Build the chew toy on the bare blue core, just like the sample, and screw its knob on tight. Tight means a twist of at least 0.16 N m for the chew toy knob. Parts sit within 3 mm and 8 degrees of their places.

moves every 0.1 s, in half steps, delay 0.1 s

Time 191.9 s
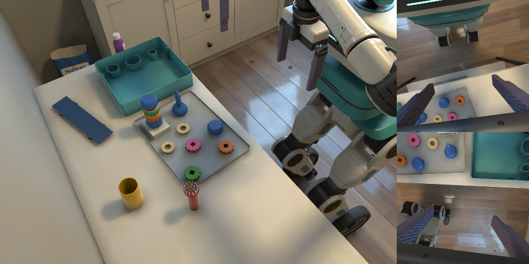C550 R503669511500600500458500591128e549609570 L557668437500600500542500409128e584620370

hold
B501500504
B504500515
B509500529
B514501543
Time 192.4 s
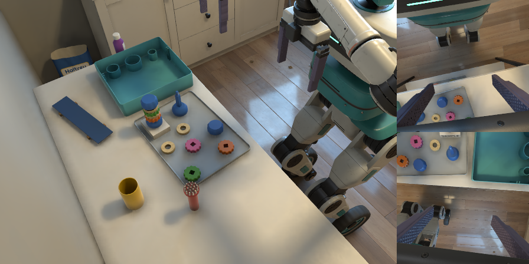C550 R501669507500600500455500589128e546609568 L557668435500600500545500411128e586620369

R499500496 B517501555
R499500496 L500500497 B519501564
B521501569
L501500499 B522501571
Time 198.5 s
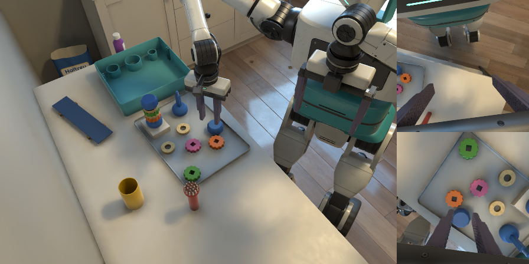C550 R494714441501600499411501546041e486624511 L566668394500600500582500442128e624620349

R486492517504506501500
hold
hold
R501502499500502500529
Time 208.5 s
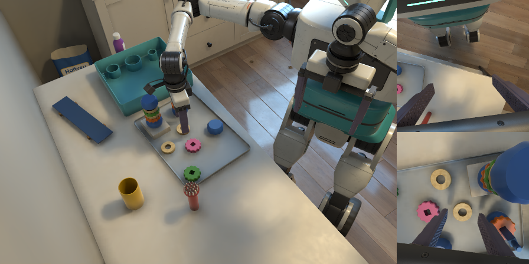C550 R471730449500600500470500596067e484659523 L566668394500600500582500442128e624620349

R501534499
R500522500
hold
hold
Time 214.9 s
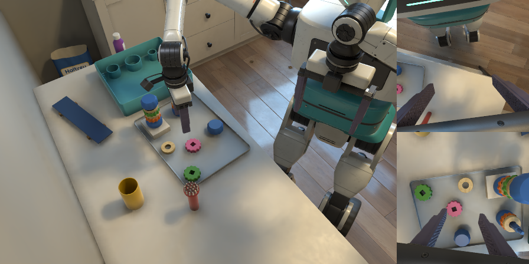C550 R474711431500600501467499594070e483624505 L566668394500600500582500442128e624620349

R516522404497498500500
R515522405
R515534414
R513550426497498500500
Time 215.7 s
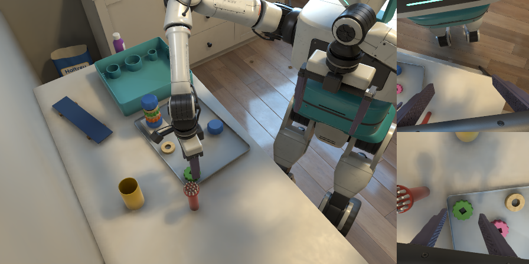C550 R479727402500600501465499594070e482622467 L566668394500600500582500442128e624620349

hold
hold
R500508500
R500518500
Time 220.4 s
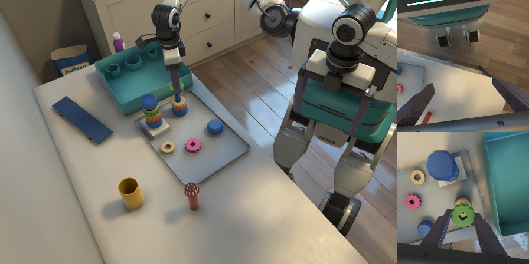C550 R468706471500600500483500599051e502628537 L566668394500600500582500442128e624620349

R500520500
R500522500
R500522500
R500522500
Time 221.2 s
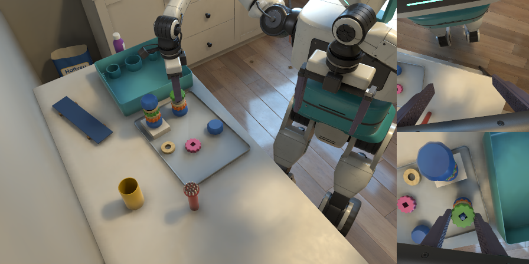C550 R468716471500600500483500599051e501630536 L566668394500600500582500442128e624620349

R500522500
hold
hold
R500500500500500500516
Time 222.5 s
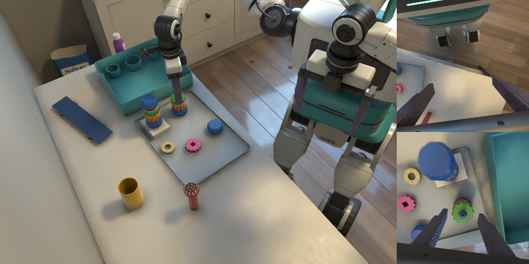C550 R468713471500600500481500598067e501629536 L566668394500600500582500442128e624620349

R512460445501486499500
R515500425501486499500
R515532419500490500500
R506544425500492500500
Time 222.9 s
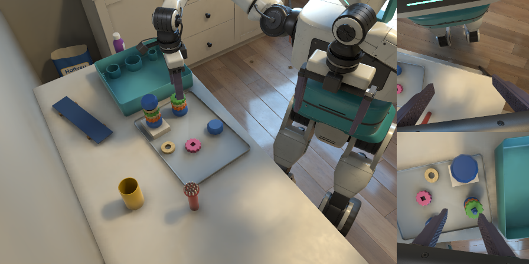C550 R470704461500600500472500596067e494635532 L566668394500600500582500442128e624620349

R496544435499492499500e444672431
R487542439499494499500e465632427
R475542434499492501500e475580425
R464548431501490501500e478544428
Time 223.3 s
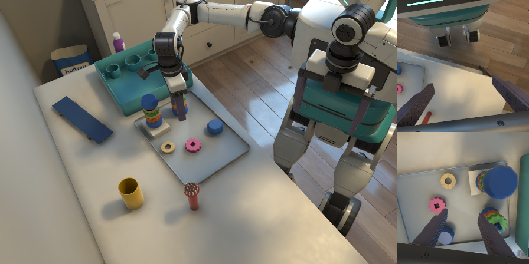C550 R469713446501600500467500594067e482666517 L566668394500600500582500442128e624620349

R455550434501490501500e482530432
R454548438499492501500
R470546459499494501500
R484540482497494503500
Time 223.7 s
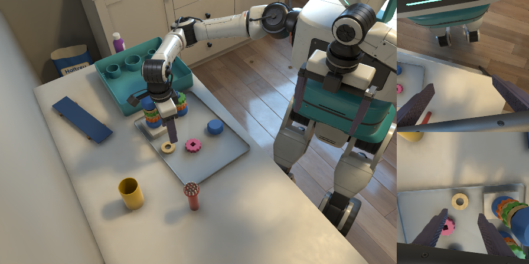C550 R461723432501600501460500592067e478676501 L566668394500600500582500442128e624620349

R493524496
hold
hold
R499500499500500500500
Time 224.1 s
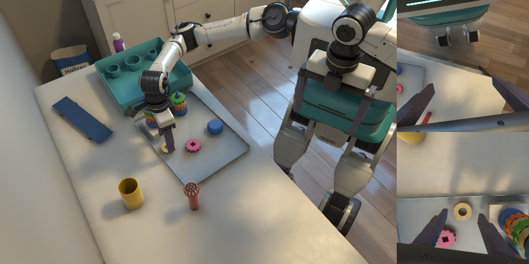C550 R459729429500600500458500591067e478678500 L566668394500600500582500442128e624620349

hold
R500500500
R500502500
R500516500
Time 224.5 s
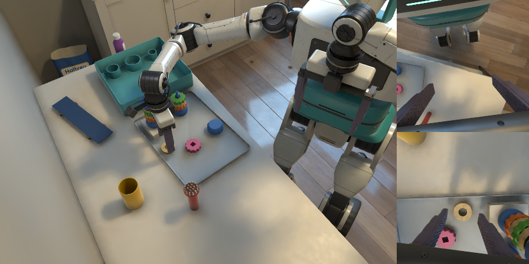C550 R459729429500600500458500591067e478678500 L566668394500600500582500442128e624620349

R500530500
R500536500
R500534500
R501522501
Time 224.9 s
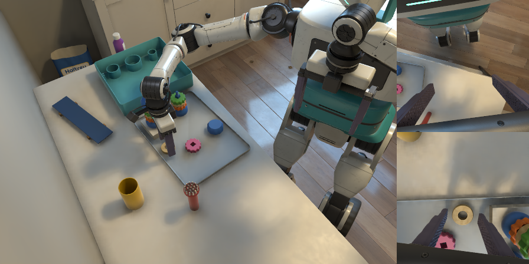C550 R458735429500600500458500591067e478679500 L566668394500600500582500442128e624620349

hold
hold
R500498500500500500470
hold
hold
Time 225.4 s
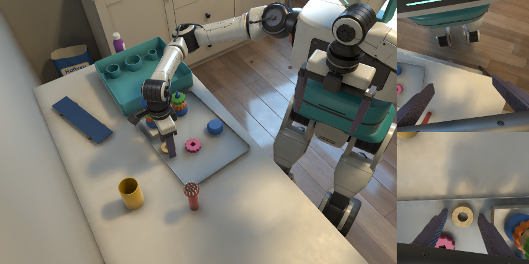C550 R459737429500600500458500591067e479679501 L566668394500600500582500442128e624620349

hold
hold
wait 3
R500482500
R501458501
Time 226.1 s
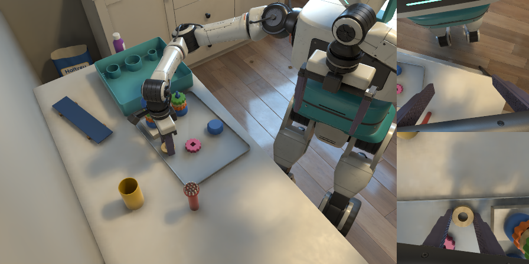C550 R459737429500600500458500591047e479679501 L566668394500600500582500442128e624620349

R506432508
R516418518
R531422536e498452534
R546436553e505442555
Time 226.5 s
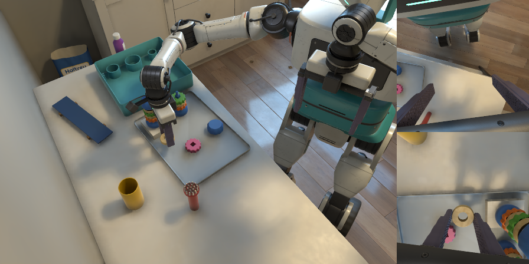C550 R460723431500600500458500591047e478675502 L566668394500600500582500442128e624620349

R546446570
R536450580
R514454586
R494458589
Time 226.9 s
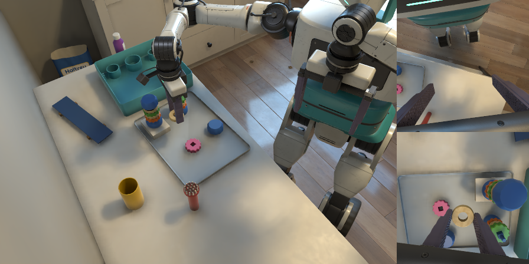C550 R469711445499600500458500591047e481661518 L566668394500600500582500442128e624620349

R488474592
R490492588
R496510569
R502518547
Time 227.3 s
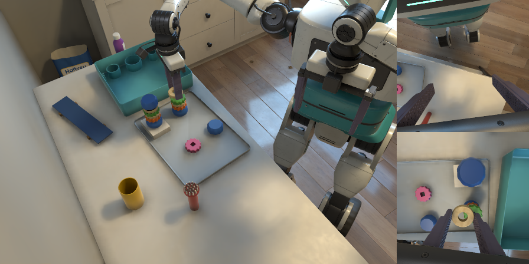C550 R467705465500600500458500591047e495641535 L566668394500600500582500442128e624620349

R502514524
hold
hold
hold
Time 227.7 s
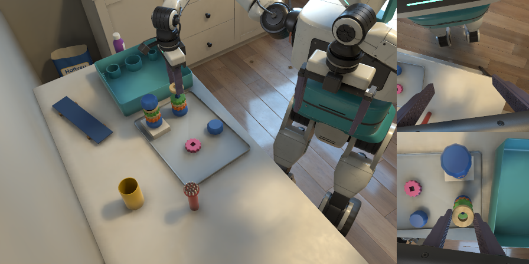C550 R468708471500600500458500591047e501636539 L566668394500600500582500442128e624620349

R500510500
R500518500
R499522499
R500522500
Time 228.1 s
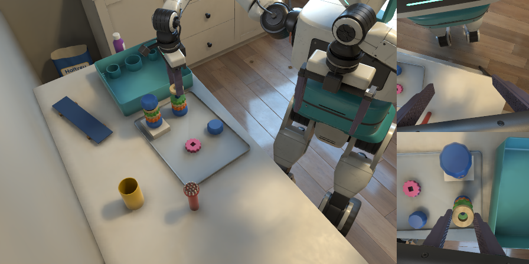C550 R468710471500600500458500591047e500636538 L566668394500600500582500442128e624620349

R500522500
R500522500
R501522499
R500520500
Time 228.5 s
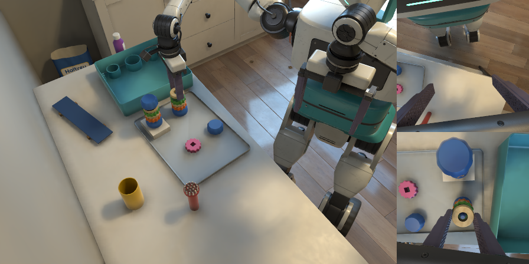C550 R468715471500600500458500591047e500636538 L566668394500600500582500442128e624620349

R500512500
hold
hold
R500500500500500500517
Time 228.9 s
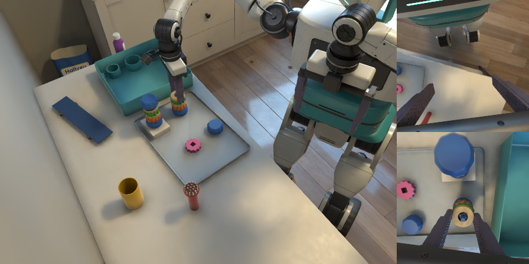C550 R468717471500600500458500591047e499636538 L566668394500600500582500442128e624620349

hold
hold
hold
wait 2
R500496500500500500510
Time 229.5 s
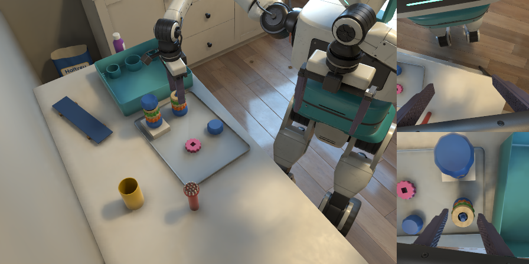C550 R468717471500600500458500591064e499636538 L566668394500600500582500442128e624620349

R500482500500502500500
R501464499
R511444491500506500500
R525434480500508500500
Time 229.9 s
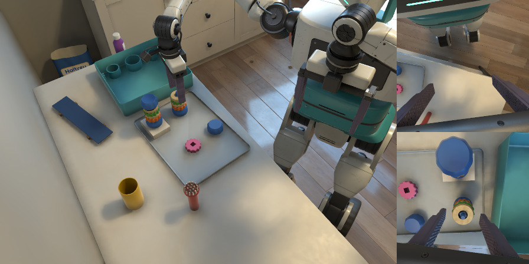C550 R468713471500600500459500591074e500636538 L566668394500600500582500442128e624620349

R548454463500508500500
R566482450500508500500
R573504443500508500500
R573516443501506499500
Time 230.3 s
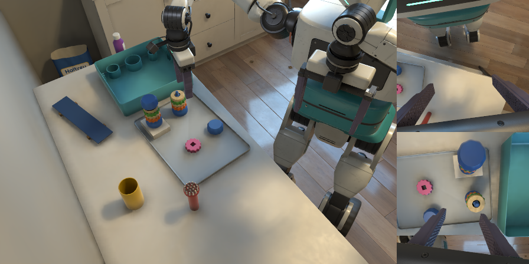C550 R477703463499600500464500593074e497638536 L566668394500600500582500442128e624620349

R570532446500506497500
R565544451499508499500
R553558460499508499500
R541568470499506499500
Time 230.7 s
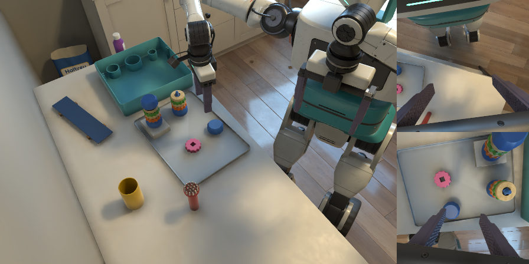C550 R492710452499600500470499595074e486652526 L566668394500600500582500442128e624620349

R528562480500504500500
R515544487500504500500
R506522494
R501506499
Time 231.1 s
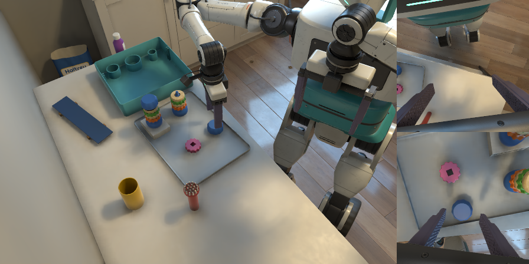C550 R499721447500600501473499596074e482662519 L566668394500600500582500442128e624620349

hold
hold
R500514500
R500532500
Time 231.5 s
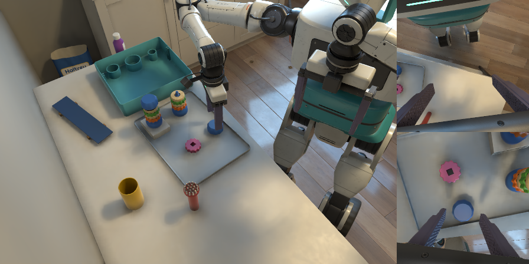C550 R499723447500600500474500596074e482662519 L566668394500600500582500442128e624620349

R500542500
R500544500
R500540500
R500534500
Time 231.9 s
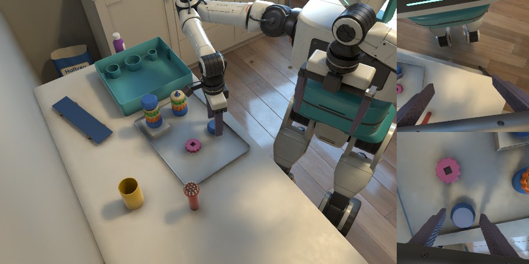C550 R499733447500600501474500596074e483663520 L566668394500600500582500442128e624620349

R500520500
hold
hold
R500500500500500500470
hold
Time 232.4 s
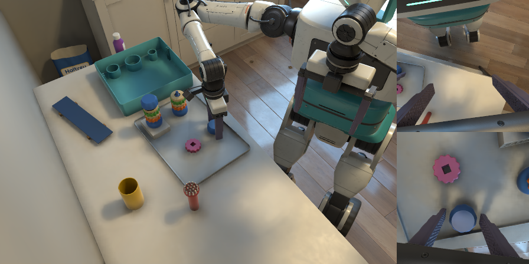C550 R499736447500600500474500596074e483664520 L566668394500600500582500442128e624620349

hold
hold
hold
hold
hold
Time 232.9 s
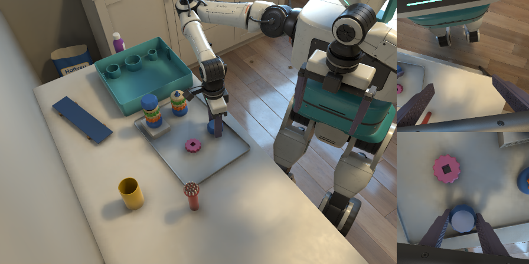C550 R499736447500600500474500596055e483664520 L566668394500600500582500442128e624620349

hold
R497478503500494500500
R492454506500488500500
R478434517500482500500
R461422529500476500500
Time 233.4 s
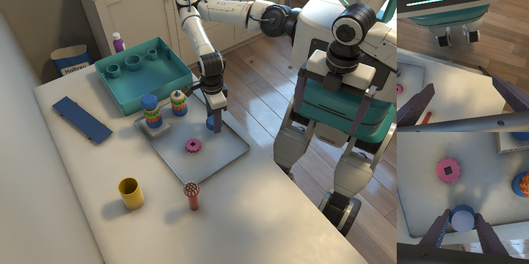C550 R498730448500600500468500595055e483662521 L566668394500600500582500442128e624620349

R449418537500474500500
R445420542500474500500
R442424544500472500500e546436542
R438434549500472500500e544456538
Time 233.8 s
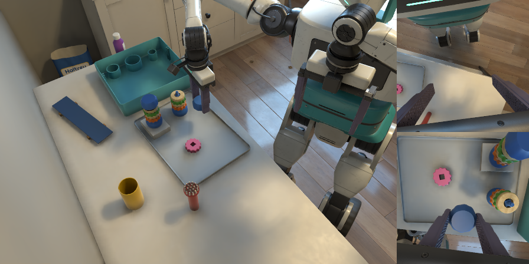C550 R487712456500600500450500586055e490643530 L566668394500600500582500442128e624620349

R428462556501470499500e540464531
R426488559503470500500e531472522
R437506547501478501500
R457514533500484503500
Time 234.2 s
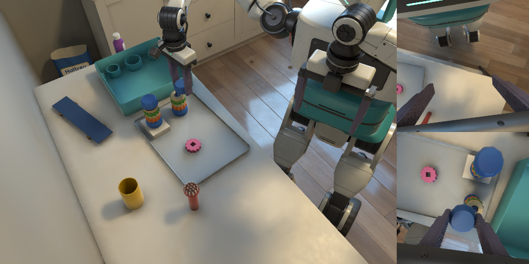C550 R472705468501600500433501574055e499635537 L566668394500600500582500442128e624620349

R478512517
hold
R500500500501500501500
hold
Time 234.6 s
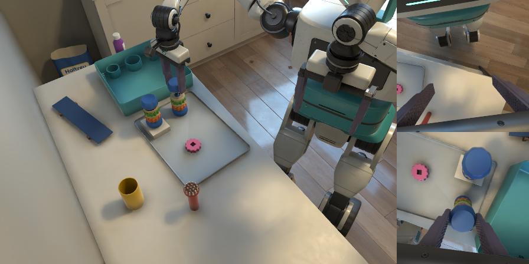C550 R467707471500600500429500570055e501634538 L566668394500600500582500442128e624620349

R500502500
R500508500
R500514500
R501516499
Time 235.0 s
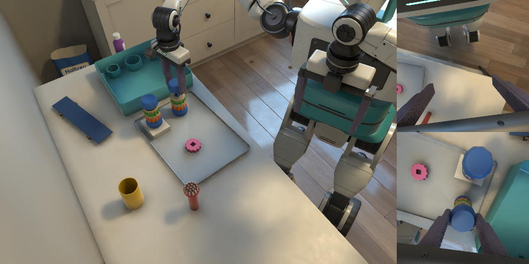C550 R468708471500600500429500570055e501634538 L566668394500600500582500442128e624620349

R501516499
R500514500
R500512500
R500508500
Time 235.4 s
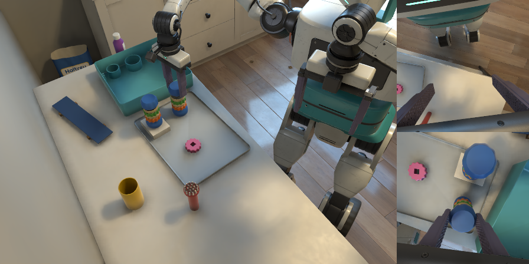C550 R468711471500600500429500570055e500634538 L566668394500600500582500442128e624620349

hold
hold
R500510500500544500500
R500510500500588500500
R500510500500602500500
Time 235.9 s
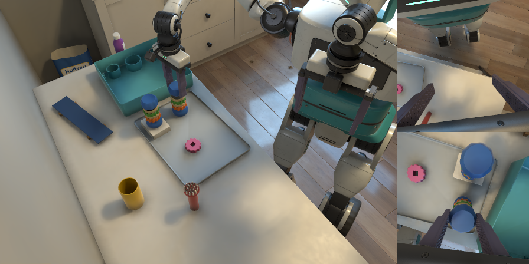C550 R468711471500600500432500573055e500634538 L566668394500600500582500442128e624620349

R500510500499604499500
R500510500499606499500
R500510500500606500500
R500510500500604500500
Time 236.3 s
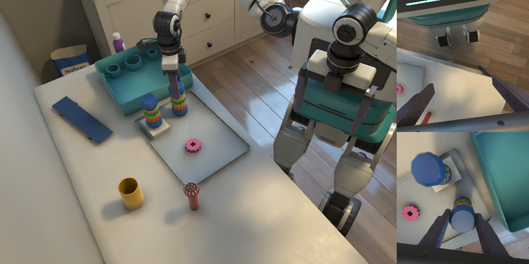C550 R468711471500600500511500599055e501631537 L566668394500600500582500442128e624620349

R500510500499604499500
R500510500499606499500
R500510500500606500500
R500510500499604501500
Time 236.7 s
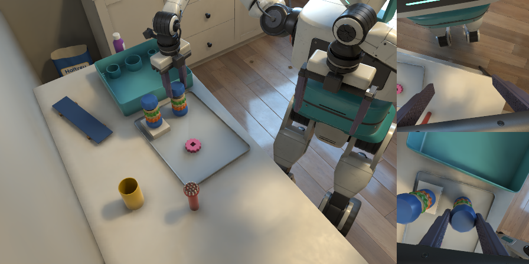C550 R468711471500600500578500562055e501628536 L566668394500600500582500442128e624620349

R500510500499604501500
R500510500500606500500e501490496
R500510500500606500500
R500510500500606500500
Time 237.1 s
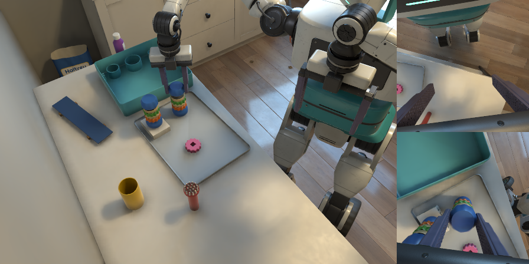C550 R468711471500600500599500489055e502625535 L566668394500600500582500442128e624620349

R500510500500604500500
R500510500500604500500
R499510501500606500500
R500510500500606500500
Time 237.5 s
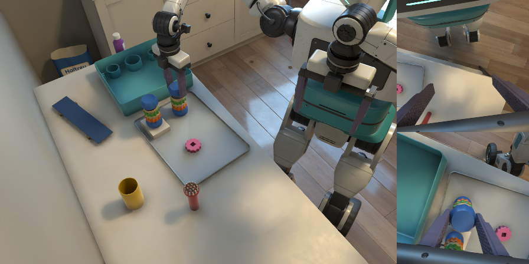C550 R468711471500600500563500422055e502621533 L566668394500600500582500442128e624620349

R500510500501606501500
R500510500501604501500
R500510500500604500500
R500510500500606500500
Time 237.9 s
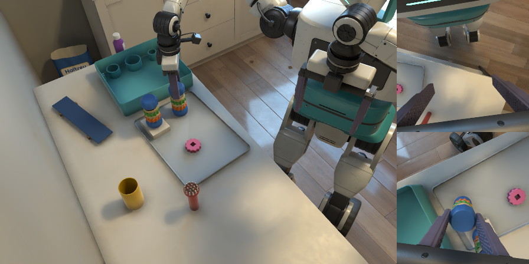C550 R468712471500600500489500401055e504615529 L566668394500600500582500442128e624620349

R500510500500606500500
R500510500500604500500
R500510500500604500500
R500510500500606500500
